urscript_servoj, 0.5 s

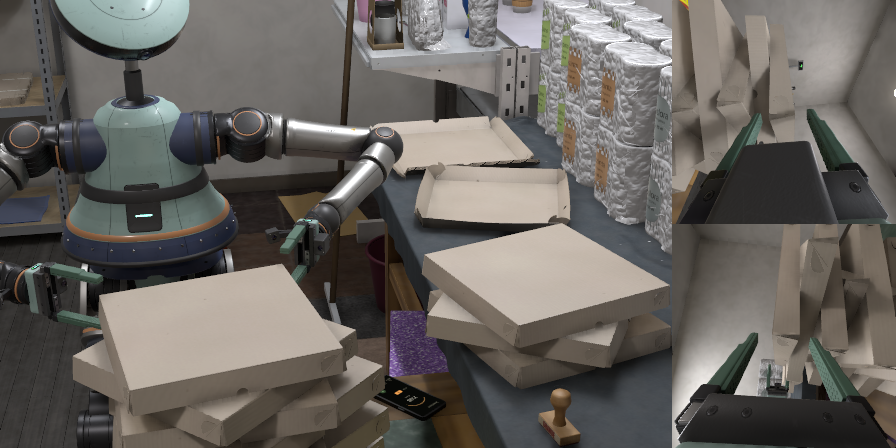R joints 54 40 -55 89 -51 20 26, 605 -57 163, 55 84 0, -1 0 -100, 76. L joints 49 82 -67 121 129 21 39, 536 273 164, 92 -39 1, -1 1 100, 66. Torso joints 213. Camera 2247 164 979, -91 11 -39, 13 99 -3
servoj([0.9418, 0.7020, -0.9595, 1.5567, -0.8928, 0.3491, 0.4500]) # right
rq_move(14) # right
servoj([0.8628, 1.4364, -1.1770, 2.1134, 2.2466, 0.3635, 0.6877]) # left
rq_move(44) # left
set_torso([0.213])

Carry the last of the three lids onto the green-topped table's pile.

servoj([0.9031, 0.6730, -1.0319, 1.6924, -0.9169, 0.3197, 0.4509]) # right
servoj([0.6887, 1.8026, -1.2866, 2.2002, 1.7770, 0.6025, 1.2442]) # left
